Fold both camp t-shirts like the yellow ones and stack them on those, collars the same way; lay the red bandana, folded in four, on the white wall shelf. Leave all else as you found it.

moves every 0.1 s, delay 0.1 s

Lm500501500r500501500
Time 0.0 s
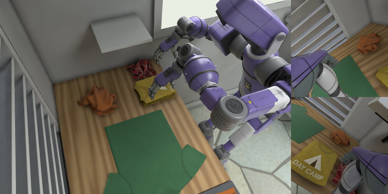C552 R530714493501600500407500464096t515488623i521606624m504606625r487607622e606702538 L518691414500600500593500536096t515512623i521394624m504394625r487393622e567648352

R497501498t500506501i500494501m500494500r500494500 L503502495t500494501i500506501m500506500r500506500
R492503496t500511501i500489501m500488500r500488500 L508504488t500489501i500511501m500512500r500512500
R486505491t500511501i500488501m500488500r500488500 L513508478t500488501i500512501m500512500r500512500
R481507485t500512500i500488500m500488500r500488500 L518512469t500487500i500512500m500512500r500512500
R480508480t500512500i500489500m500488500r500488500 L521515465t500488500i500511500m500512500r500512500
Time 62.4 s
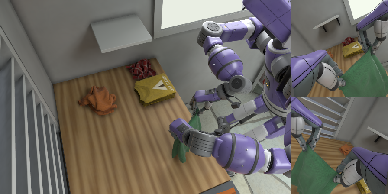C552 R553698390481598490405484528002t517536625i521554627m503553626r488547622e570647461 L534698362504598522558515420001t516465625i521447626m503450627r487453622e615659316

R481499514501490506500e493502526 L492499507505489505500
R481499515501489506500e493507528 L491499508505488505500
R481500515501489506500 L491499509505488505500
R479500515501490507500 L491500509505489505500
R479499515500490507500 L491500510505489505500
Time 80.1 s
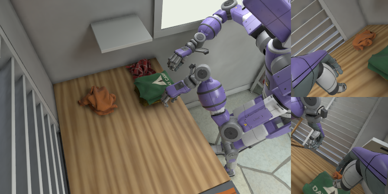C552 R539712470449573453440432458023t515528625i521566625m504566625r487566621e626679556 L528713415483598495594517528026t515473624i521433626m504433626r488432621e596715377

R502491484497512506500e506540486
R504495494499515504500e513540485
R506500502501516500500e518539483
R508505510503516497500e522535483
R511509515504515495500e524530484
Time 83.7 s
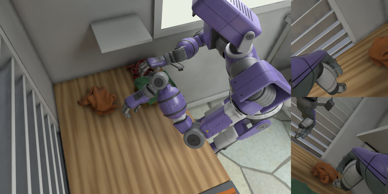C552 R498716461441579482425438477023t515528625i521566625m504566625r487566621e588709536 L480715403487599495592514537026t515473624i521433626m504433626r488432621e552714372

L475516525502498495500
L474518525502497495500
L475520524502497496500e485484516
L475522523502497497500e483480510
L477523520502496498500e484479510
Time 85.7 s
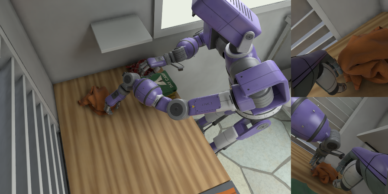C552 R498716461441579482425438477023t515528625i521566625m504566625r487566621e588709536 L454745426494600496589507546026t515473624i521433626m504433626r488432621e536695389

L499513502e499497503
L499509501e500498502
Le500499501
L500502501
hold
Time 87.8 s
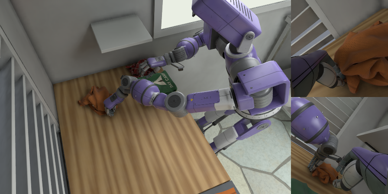C552 R498716461441579482425438477023t515528625i521566625m504566625r487566621e588709536 L451749426494600497589507546000t514462626i522449626m504453625r488450622e533688391

Lt503477491i498511495m501505497
Lt506460480i497522489m501511494
Lt508450470i496529484m501514492
Lt508454472
L500501500t508458473
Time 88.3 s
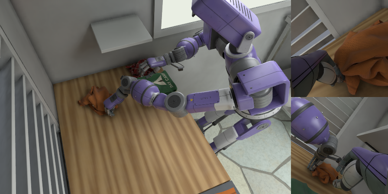C552 R498716461441579482425438477023t515528625i521566625m504566625r487566621e588709536 L451750426494600497589507546000t514452624i521453624m505452626r488453622e533689391

hold
L501499499
L503493496500501500500
L506487491500503500500e497497474
L511483485500504500500m501516491e498496462
L516483480500505500500t508460474e501498456
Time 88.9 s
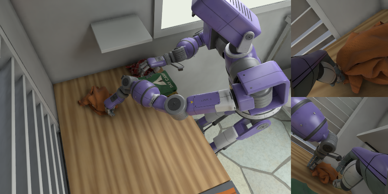C552 R498716461441579482425438477023t515528625i521566625m504566625r487566621e588709536 L452747424494600497589507544000t513451623i522453624m504451626r488453622e533688385

L518487477500507500500i496524486
L519490475500508501500t502505501i500497501m500498499r500496500
L519494474500508501500i500496501
L519495473499509501500m500499499
L519496474499509502500t504486494i498508496m501505497
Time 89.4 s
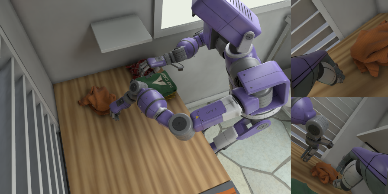C552 R498716461441579482425438477023t515528625i521566625m504566625r487566621e588709536 L462740411491600497594509532000t513455624i522450625m504449626r488450621e536688361

L519497474500509502500t504479490i498512495m501507497e517496461
L519498473500509501500t504484492i499510496m500505497e519494462
L519497473500508501500t503492496i500505498m500504498e520494464
L520498473499508501500t502500500i500501500m499501500
L520498473499508501500t501501500i500499500
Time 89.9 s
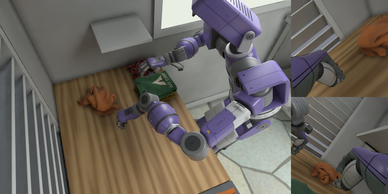C552 R498716461441579482425438477023t515528625i521566625m504566625r487566621e588709536 L472738397487599498598513516000t513453623i522451625m503449625r488449622e546687339

L519498474500508501500t501501499
L520499473500508501500t501503500i500498500m500499500
L519499473500507501500t501500500i501497501m500499500
L519499473500507501500t501498499i501497501m500500499e528487474
L520499473501507501500
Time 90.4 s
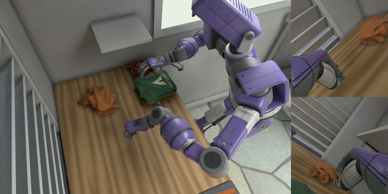C552 R498716461441579482425438477023t515528625i521566625m504566625r487566621e588709536 L484737381484599499599516500000t512457623i522452625m503448626r488449622e563682320

L520499474501507501500
L520499474500508500500m501502500
L518499476500507500500
L513500480500505500500
L509500487500503500500
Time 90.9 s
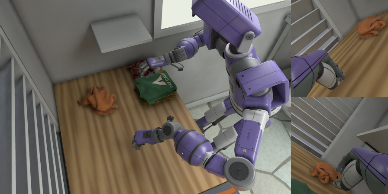C552 R498716461441579482425438477023t515528625i521566625m504566625r487566621e588709536 L493737368483598502598517488000t512457622i522451625m503448626r488449622e577676311

L504500494
hold
hold
L495499508500498499500t501500500i500497501m500500499r500499500
L488497517500496499500t501509501i501489502m500492500r499491501
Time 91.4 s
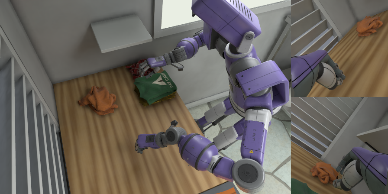C552 R498716461441579482425438477023t515528625i521566625m504566625r487566621e588709536 L496737365483598503597517485000t512457622i522451625m503449626r488449622e581674309

L481496526500493498500t501521502i501478502m499484501r500485500e468509516
L476496533500491497500t501525501i501477501m500483500r500483500e458511524
L474496537499489497500t501517500i500481499m501484499e455512530
L474497538499489497500i499491498r500489500e455512535
L474497538500489497500e458510538
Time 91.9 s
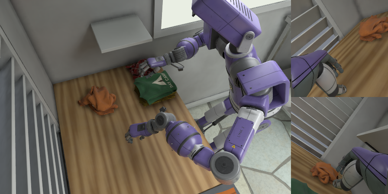C552 R498716461441579482425438477023t515528625i521566625m504566625r487566621e588709536 L486735379487599500599513499037t513481624i523427627m503430626r487431622e563680320

L474499538500488497500t501500500i499500499r500496500e461509541
L474499537500488498500e464507544
L474500537501487498500e467506547
L475501537501486497500t501499501i499501500e470504551
L475502536501486497500e474502554
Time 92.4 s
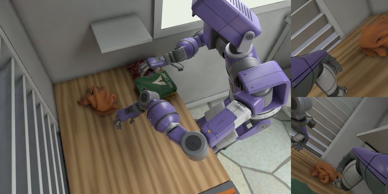C552 R498716461441579482425438477023t515528625i521566625m504566625r487566621e588709536 L472734399493600499597507522043t514482624i522424626m504425625r487424622e542684343

L474505536501485497500e478501557
L476508534501485497500e483500559
L477511536501486498500e487499562
L479512534501488499500e492494562
L484513527500492500500e496492552
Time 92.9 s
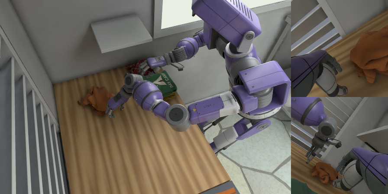C552 R498716461441579482425438477023t515528625i521566625m504566625r487566621e588709536 L459738419500600500588500548041t515481625i521425626m504425625r487424622e532684374

L489511519500496501500e500494537
L494508509500498501500
hold
hold
hold
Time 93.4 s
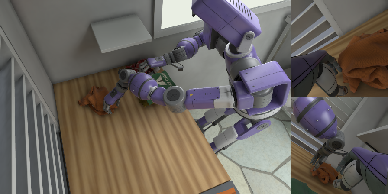C552 R498716461441579482425438477023t515528625i521566625m504566625r487566621e588709536 L454742428500600500583500555041t515481625i521425626m504425625r487424622e531682392

L500503500500501500500
L500506501500502500500
L499509502500503500500
L498511504
L498511506500501500500
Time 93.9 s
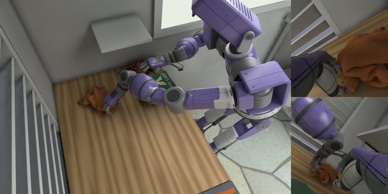C552 R498716461441579482425438477023t515528625i521566625m504566625r487566621e588709536 L454745428500600500585500553041t515481625i521425626m504425625r487424622e531683392

L498510507
L498508504
L499507501
hold
hold
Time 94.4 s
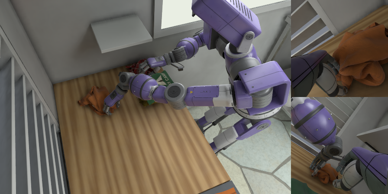C552 R498716461441579482425438477023t515528625i521566625m504566625r487566621e588709536 L453750431500600500585500552041t515481625i521425626m504425625r487424622e533684399

hold
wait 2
Lt500496500i500504500m500503501r500504500
Lt500495500i500506500m500504501r500505500
L500502500t500495500m500505500r500505500
L500502500t500495500i500506500m500506500r500505500
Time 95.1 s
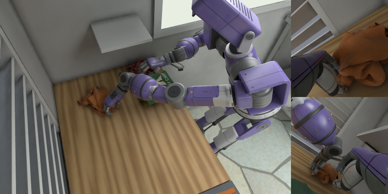C552 R498716461441579482425438477023t515528625i521566625m504566625r487566621e588709536 L452749431500600500585500552034t515478625i521429626m504428626r487429622e533684399

Lt500495500i500506500m500505500r500505500
Lt500495500i500506500m500505500r500505500
Lt500495500i500507500m500505500r500505500
Lt500495500i500507500m500505500r500505500
Lt500495500i500507500m500505500r500506500
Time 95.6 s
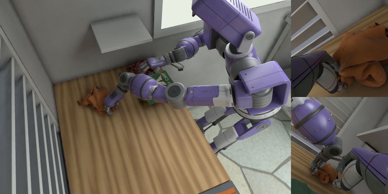C552 R498716461441579482425438477023t515528625i521566625m504566625r487566621e588709536 L452749431500600500585500552019t515470625i521437626m504436625r487436622e533684399

Lt500495500i500507500m500505500r500506500
Lt500495500i500508499m500505500r500506500
Lt500494500i500508499m500505500r500506500
Lt500494500i500508499m500505500r500506500
Lt500493499i500507498m500505500r500506500
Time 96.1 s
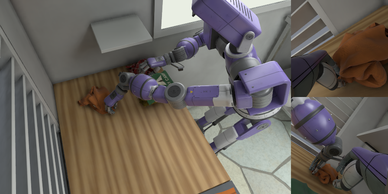C552 R498716461441579482425438477023t515528625i521566625m504566625r487566621e588709536 L452749431500600500585500552004t515464626i521447626m504445625r487447622e533684399

Lt500491499i500502499m500505500r500506500
Lt500495499m500506500
Lm500506499
Lt501485495i499509497m500503498
Lt503468486i498518492m501506495
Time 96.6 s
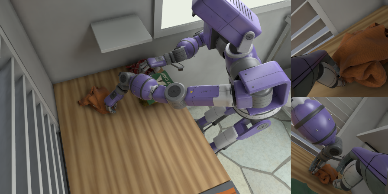C552 R498716461441579482425438477023t515528625i521566625m504566625r487566621e588709536 L452749431500600500585500552000t515463626i522446626m504451626r487453622e533684399

Lt506455474i497527486m501511493
Lt506453471i496529485m501512493
hold
L500502499
Lt506453471
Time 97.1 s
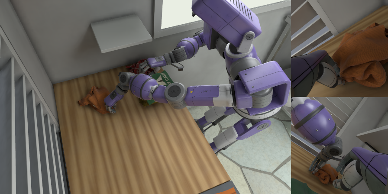C552 R498716461441579482425438477023t515528625i521566625m504566625r487566621e588709536 L452749431500600500585500552000t516461625i522446626m505452624r487453622e533684399

L499502499
hold
hold
L499502499
hold
hold
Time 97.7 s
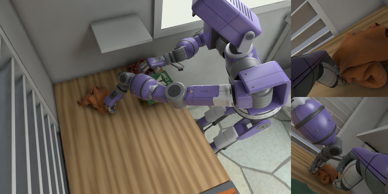C552 R498716461441579482425438477023t515528625i521566625m504566625r487566621e588709536 L452749431500600500585500552000t516461625i522446626m505452624r487453622e533684400

L499503499
hold
hold
hold
hold
L501499497500500500500
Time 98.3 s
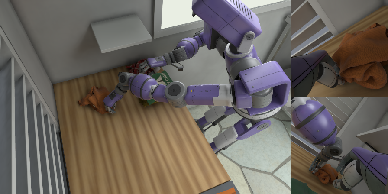C552 R498716461441579482425438477023t515528625i521566625m504566625r487566621e588709536 L452749431500600500586500552000t516461625i522446626m505452624r487453622e533683401

L502496494499501501500
L504491492499502501500i496530484
L506488490499502502500
L507487488499502502500
L508490486499503501500
